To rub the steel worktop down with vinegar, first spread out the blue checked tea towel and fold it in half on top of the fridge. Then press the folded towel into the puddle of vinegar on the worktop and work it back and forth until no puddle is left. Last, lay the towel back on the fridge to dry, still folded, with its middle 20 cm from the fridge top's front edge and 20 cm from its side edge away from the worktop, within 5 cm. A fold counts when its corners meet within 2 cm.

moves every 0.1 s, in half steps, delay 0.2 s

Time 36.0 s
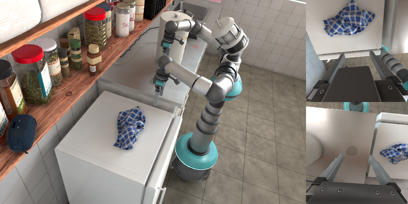C543 R548704564500600500466500406080e592662612 L537711479501600500535500594080e592659441

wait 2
L499502496
L496502489503500501500
L496504482503498501500e508510491
L496508476504498501500e512512490
L493512473504498501500e513516488
L492516469507498502500e512524486
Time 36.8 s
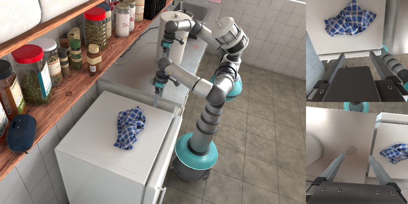C543 R547704564500600500466500406080e592662612 L537712477500600501534499594080e593660440

L493520464507500502500e513530483
L493524464509502501500e510536484
L492530467509502501500e508534487
L490538470508504499500e505542488
L490542474508506499500e498544492
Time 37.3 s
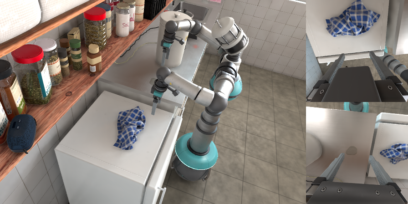C543 R548704564499600500466500406080e592662612 L534717468499600509534492594080e596667436

L488546483508510499500e496544495
L487550492508512499500e491548497
L483550499508514499500e484548501
L478550509506518500500e479548507
Re499498498 L476548516504522501500e473542513
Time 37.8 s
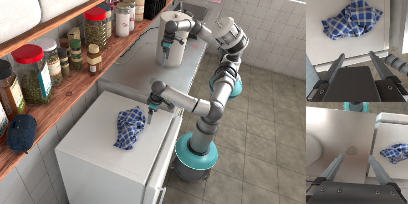C543 R548704564499600500466500406080e592662612 L531729463500598518542484589080e595679434

L474544523504524501500e467534515
L469538529501528502500e462528520
L468534531499528503500e460526525
L466524532497528503500e460518527
L466518532493528504500e462504527
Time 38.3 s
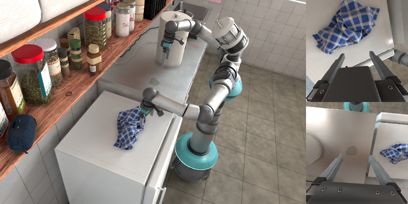C543 R547704564499600500466500406080e592662612 L524741469504598521561481577080e587690438

L465510530492528507500e462496527
L467504527491528505500e467494527
L467498523489526506500e464494531
L470492518489522506500e471490526
L473490515489520506500e476486522
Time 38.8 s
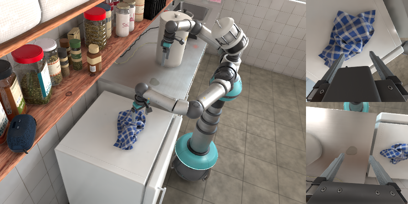C543 R547704564499600500466500406080e592662612 L515744477505599513580488559080e577692446

L474488510489518506500e478486522
L477488507489514506500e481488519
L483488505491510505500e487486512
L487490504495508504500e490488509
L490492501496506501500
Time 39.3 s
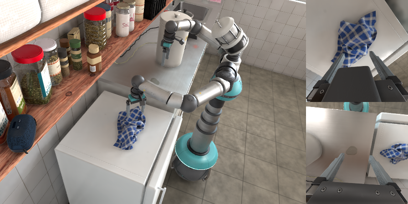C543 R547704564499600500466500406080e592662612 L508742480501600502589498546080e570688453

hold
hold
hold
L501506502500500500488
L501512502500500500477
